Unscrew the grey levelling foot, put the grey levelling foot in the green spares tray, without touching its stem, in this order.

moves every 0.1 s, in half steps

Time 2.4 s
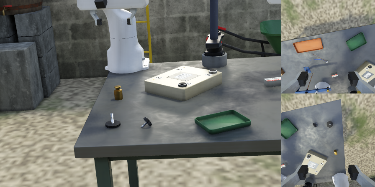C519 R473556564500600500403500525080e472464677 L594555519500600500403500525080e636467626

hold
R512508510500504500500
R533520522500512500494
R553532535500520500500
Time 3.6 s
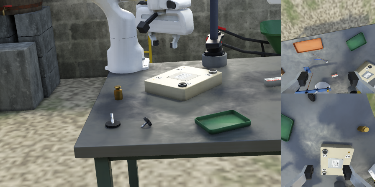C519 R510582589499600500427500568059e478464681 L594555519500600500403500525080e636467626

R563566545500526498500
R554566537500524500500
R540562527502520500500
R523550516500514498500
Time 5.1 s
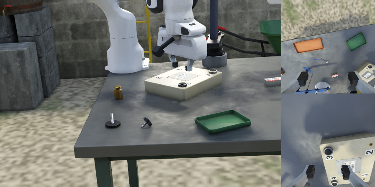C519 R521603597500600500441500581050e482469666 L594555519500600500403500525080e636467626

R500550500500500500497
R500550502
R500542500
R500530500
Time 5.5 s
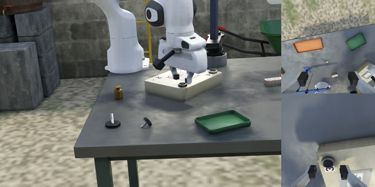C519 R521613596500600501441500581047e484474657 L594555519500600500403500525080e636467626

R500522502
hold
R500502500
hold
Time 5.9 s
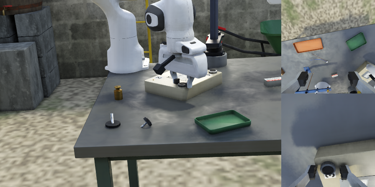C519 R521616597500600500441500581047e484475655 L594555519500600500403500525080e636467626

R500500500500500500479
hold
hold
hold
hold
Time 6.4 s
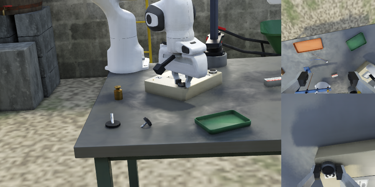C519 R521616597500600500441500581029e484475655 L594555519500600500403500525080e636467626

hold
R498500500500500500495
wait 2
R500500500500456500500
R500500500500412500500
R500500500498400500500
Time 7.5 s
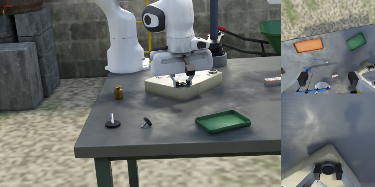C519 R521616597500600500404500472029e478476652 L594555519500600500403500525080e636467626

R500500500500402498500
R500500500500402500500
R500500500500400500500e470506490
R500500500500400500500
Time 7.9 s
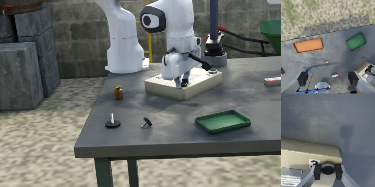C519 R521616597500600500453500412029e472477650 L594555519500600500403500525080e636467626

R500500500500402500500
R500500500500402498500
R500500500500402498500
R500500500500402500500
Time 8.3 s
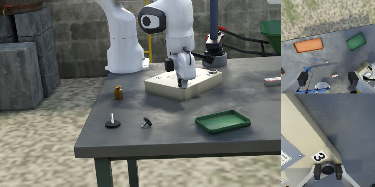C519 R521616597500600500528500404029e466479648 L594555519500600500403500525080e636467626

R500500500500402500500
R500500500500402500500
R500500500500400500500
R500500500502400500500
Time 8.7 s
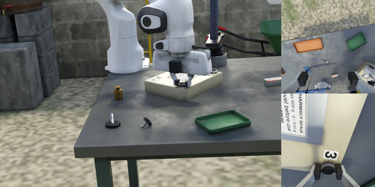C519 R521616597500600500588500452029e460481646 L594555519500600500403500525080e636467626

R500500500500402500500
R500500500500402500500e464518491
R500500500500402500500
R500500500502402500500
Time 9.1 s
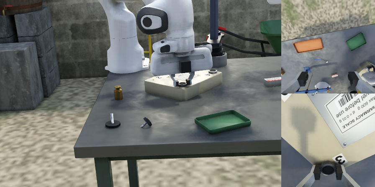C519 R521616597500600500596500528029e453485644 L594555519500600500403500525080e636467626

R500500500502402500500
R500500500500402500500
R500500500500408500510
R500500500500448500509
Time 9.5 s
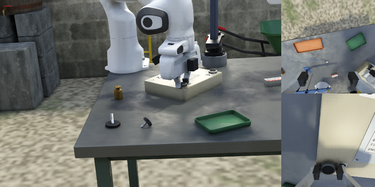C519 R521616597500600500554500584038e447488642 L594555519500600500403500525080e636467626

R500500500500498500500
R500500500500550500500
R498502500500588500500
R500500500500604500500
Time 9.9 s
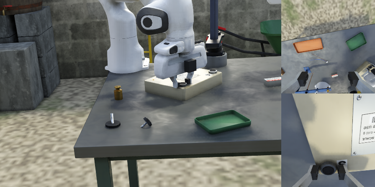C519 R521616597500600500586500552038e449487643 L594555519500600500403500525080e636467626

R500500500500606500500
R500500500500604500500e526486507
R500500500500604500500e524486508
R500500500500604500500
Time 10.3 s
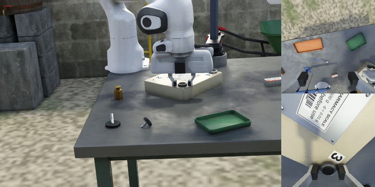C519 R521616597500600501596500472038e456483644 L594555519500600500403500525080e636467626

R500500500498602500500
R500500500498602500500
R500498500500602500500
R500500500500602500500
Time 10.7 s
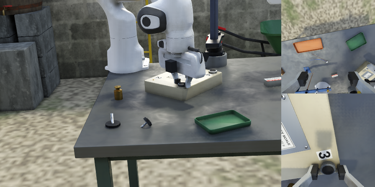C519 R521616596500600500545500411038e463480646 L594555519500600500403500525080e636467626

R500500502500602500500
R500500502500604500500
R500500500500604500500
R502500500500602500500
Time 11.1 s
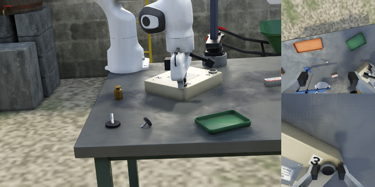C519 R521616597501600500466501406038e470478649 L594555519500600500403500525080e636467626

R500500500500602502500
R500498500500602502500
R500498500500602500500
R500500500498602500500
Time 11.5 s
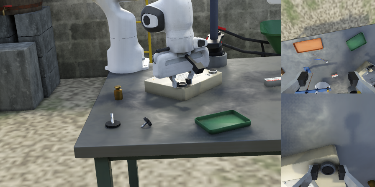C519 R521616596501600500408501460038e476476651 L594555519500600500403500525080e636467626

R500500500500602502500e520496506
R500500500500602502500e518498507
R500500500500602500500
R500500502500602500500
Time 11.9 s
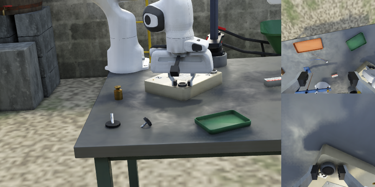C519 R521616597500600500408500539038e480475653 L594555519500600500403500525080e636467626

R500500500500604500500
R502500500500604500500
R500500500500596502489
R500500500500566502500
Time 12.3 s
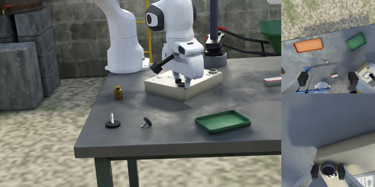C519 R521616597500600500461500592038e485475655 L594555519500600500403500525080e636467626

R500500500500534500500
R500498500498512500500
R500498500498502500495
R500498500500498500500
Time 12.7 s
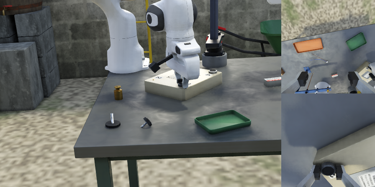C519 R521616597500600500470500596029e486475656 L594555519500600500403500525080e636467626

hold
hold
hold
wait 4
R500498500500454500500
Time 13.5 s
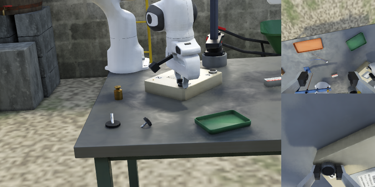C519 R521616597500600500465500594029e486475656 L594555519500600500403500525080e636467626

R500498500500408500500
R500498500500394500500
R500498500500394500500
R500498500500394500500
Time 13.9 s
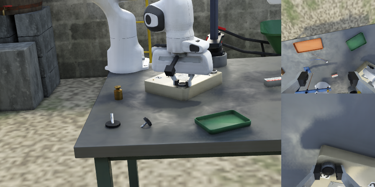C519 R521616597500600500407500537029e482475654 L594555519500600500403500525080e636467626

R500498500500396500500
R500498500500396500500e470504490
R500498500500394500500
R500498500500394500500
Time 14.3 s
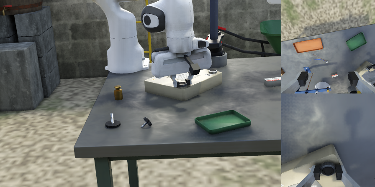C519 R521616597500600500410500456029e476476651 L594555519500600500403500525080e636467626

R500498500500396500500
R500498500500396500500
R498498500500394500500
R498498500500394500500
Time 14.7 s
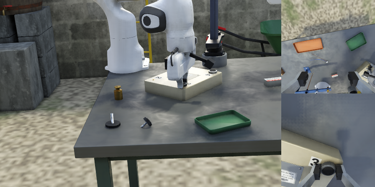C519 R521616597500600500473500404029e471477649 L594555519500600500403500525080e636467626

R498498500500396500500
R500498500500396500500
R500498498500394500500
R500498498500394500500
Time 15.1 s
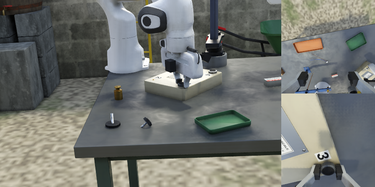C519 R521616597500600500553500415029e465479647 L594555519500600500403500525080e636467626

R500498498500396500500e461514489
R500498498500396500500e461516489
R500498498502396500500
R502498498502396500500
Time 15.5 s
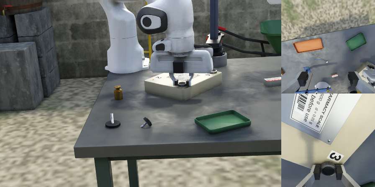C519 R521616597500600500598500482029e457483645 L594555519500600500403500525080e636467626

R502498498500394500500
R502498498500394500500
R500498498500396500500
R500498498500396500500
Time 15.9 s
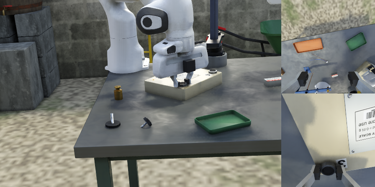C519 R521616597500600500579500561029e450486643 L594555519500600500403500525080e636467626

R500498498500404500510
R502498498500444500509
R502498500500496500500
R500500502502550500500
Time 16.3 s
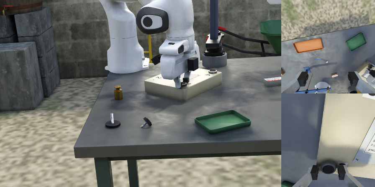C519 R521615597500600500560500580038e446488642 L594555519500600500403500525080e636467626

R498500502500590500500
R500500500500604500500e526484507
R500500500500604500500e523486506
R500500500500604500500
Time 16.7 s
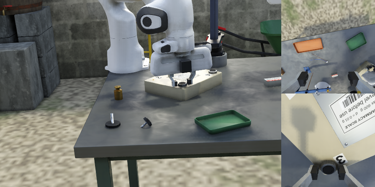C519 R521616596500600500599500513038e452485644 L594555519500600500403500525080e636467626

R500500502500604500500
R500500500500604500500
R500500500498604500500
R500500500498602500500
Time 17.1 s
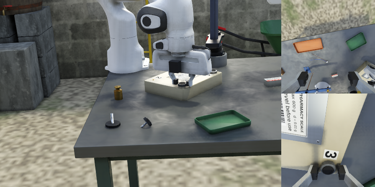C519 R521616597500600500577500436038e459481646 L594555519500600500403500525080e636467626

R500500500500602500500
R500500500500602500500
R500500502500602500500
R500498500500602500500
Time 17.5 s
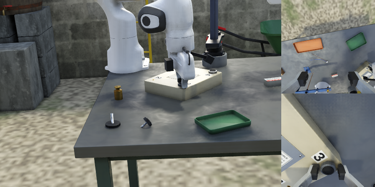C519 R521616597500600500506500400038e466479648 L594555519500600500403500525080e636467626

R500498500500602500500
R500500500500604500500
R500500500500604502500
R500500500500602502500
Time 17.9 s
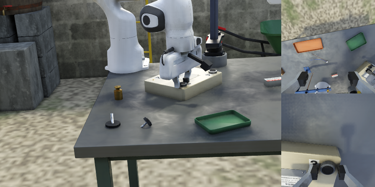C519 R521616596500600501431501427038e473477650 L594555519500600500403500525080e636467626

R502500502498602500500
R500500500498602500500
R500500500500602500500e516496507
R500500500500602500500
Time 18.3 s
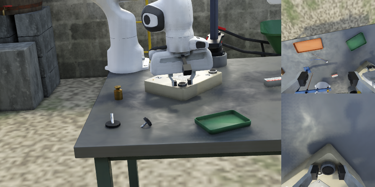C519 R521616597500600500400500500038e478476652 L594555519500600500403500525080e636467626

R500500500500602500500
R500498500500602500500
R500500500500602500500
R502500502500602500500
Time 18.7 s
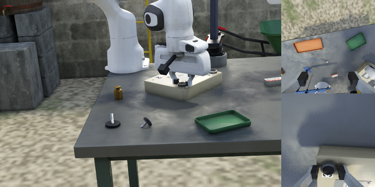C519 R521616597500600500431501573038e483475654 L594555519500600500403500525080e636467626

R500500500500598502489
R500500500500568502500
R500500500500534500500
R500498500500512500500
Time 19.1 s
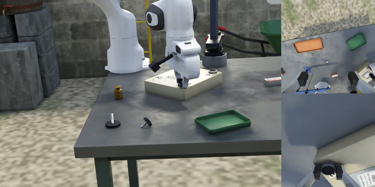C519 R521616597500600500470500595030e486475656 L594555519500600500403500525080e636467626

R500498500500502500495
hold
hold
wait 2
R500498500500452500500
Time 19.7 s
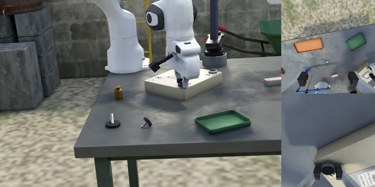C519 R521616597500600500470500595029e486475656 L594555519500600500403500525080e636467626

R500498500500406500500
R500498500500394500500
R500498500500396500500
R500498500500396500500
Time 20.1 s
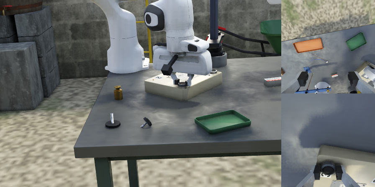C519 R521616597500600500411500546029e482475654 L594555519500600500403500525080e636467626

R500498500500394500500e471502489
R500498500500394500500
R500498500500396500500
R500498500500396500500
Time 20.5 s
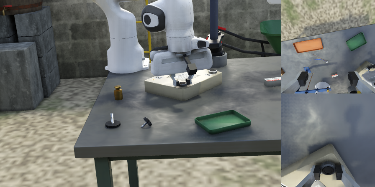C519 R521616597500600500406500466029e476476652 L594555519500600500403500525080e636467626

R500498500500394500500
R500498500500394500500
R500498500500396500500
R500498500500396500500
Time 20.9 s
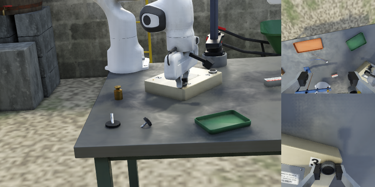C519 R521616597500600500463500407029e471477650 L594555519500600500403500525080e636467626

R500498500500394500500
R500498500500394500500
R500498500500396500500e463512489
R500498498500396500500
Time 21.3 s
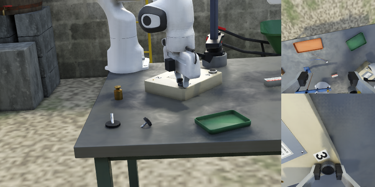C519 R521615597499600500544500410029e464479647 L594555519500600500403500525080e636467626

R500498498502396500500
R500498498502394500500
R500498498500394498500
R500498498500396498500
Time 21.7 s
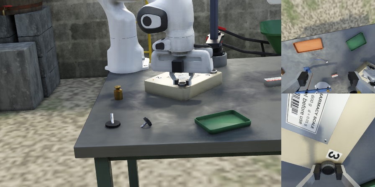C519 R521615597500600500596500472029e457482645 L594555519500600500403500525080e636467626

R500498498500396500500
R500498498500396500500
R500498498500396500500
R500498498500394500500
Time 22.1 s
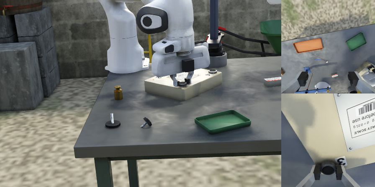C519 R521615597500600500585500552029e450486643 L594555519500600500403500525080e636467626

R500498498500402500510
R500498498500446500509
R502498498500498500500
R502502502502550500500e508496500
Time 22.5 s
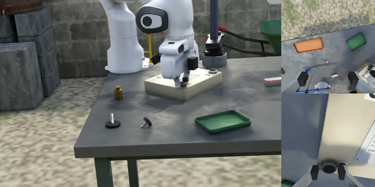C519 R521615596500600499556501583038e446488643 L594555519500600500403500525080e636467626

R500502502502590500500e519488503
R498502500500604500500e528482507
R500500502500604500500e532480508
R500500502500604500500e530482509
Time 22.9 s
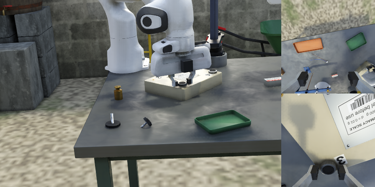C519 R521615597500600500597500523038e452485644 L594555519500600500403500525080e636467626

R500500500498604500500
R500500500500604500500
R500500500500602500500
R500500500500602500500
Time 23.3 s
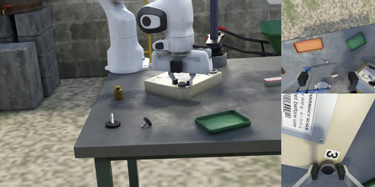C519 R521615597500600500583500444038e459481646 L594555519500600500403500525080e636467626

R500500500500602500500
R500500500500604500500
R500500502500604500500
R500498500500602502500
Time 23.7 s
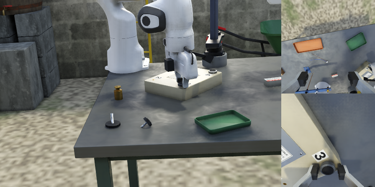C519 R521616597501600500516500401038e466479648 L594555519500600500403500525080e636467626

R500498500500602502500
R500500500498602500500
R500500500498602500500
R500500500500602500500
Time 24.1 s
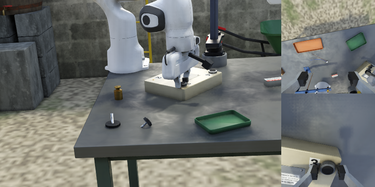C519 R521615597500600500439500421038e473477650 L594555519500600500403500525080e636467626

R500500500500602500500
R500500500500602502500e518496507
R502500502500602502500
R500500500500604500500
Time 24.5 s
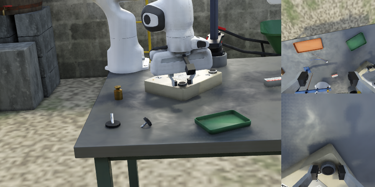C519 R521615597500600500401500490038e477476652 L594555519500600500403500525080e636467626

R500498500500602500500
R500498500500602500500
R502500500500602500500
R500502500500602500500
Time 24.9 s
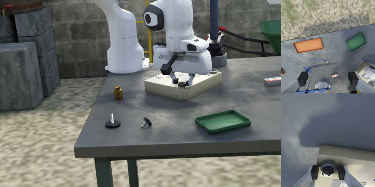C519 R521615596500600500424500565038e482475654 L594555519500600500403500525080e636467626

R500500500500596500489
R500498502500568502500
R500500500500534502500
R500500500500512500495
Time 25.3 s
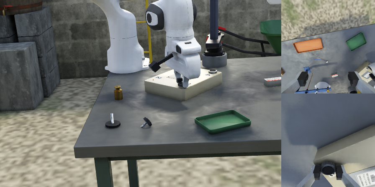C519 R521615597500600500469500595029e486474656 L594555519500600500403500525080e636467626

hold
hold
hold
hold
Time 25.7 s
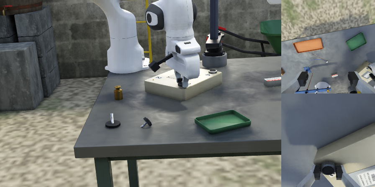C519 R521615597500600500470500595029e486474656 L594555519500600500403500525080e636467626

hold
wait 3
R500500500500454500500
R500500500500408500500
R500500500500394500500
